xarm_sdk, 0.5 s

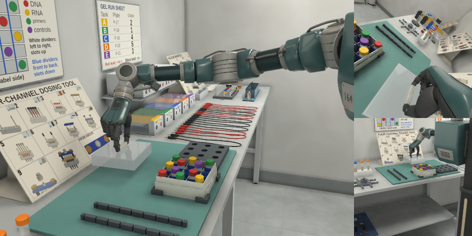R 650 -266 98, 0 0 -100, 22 97 0, 29, tips 15 16 124, 15 75 126, 6 44 65, -10 41 58, -21 41 53. Camera 420 603 439, 6 -96 -28, -100 -6 -2
arm.set_servo_cartesian([649.9, -266.5, 97.9, -179.9, 0.1, 167.0])
arm.set_gripper_position(256)
arm.move_thumb(14.8, 15.7, 124.4)
arm.move_index(14.9, 75.5, 125.6)
arm.move_middle(6.0, 43.7, 65.2)
arm.move_ring(-9.6, 40.6, 57.9)
arm.move_little(-21.4, 40.6, 52.9)

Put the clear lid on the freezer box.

arm.set_servo_cartesian([561.0, -218.0, 147.1, -177.1, 0.3, 164.8])
arm.set_gripper_position(123)
arm.move_thumb(15.7, 29.1, 122.4)
arm.move_index(17.0, 61.7, 123.4)
arm.move_middle(6.0, 44.7, 62.9)
arm.move_ring(-10.6, 42.3, 56.1)
arm.move_little(-21.4, 41.5, 51.4)
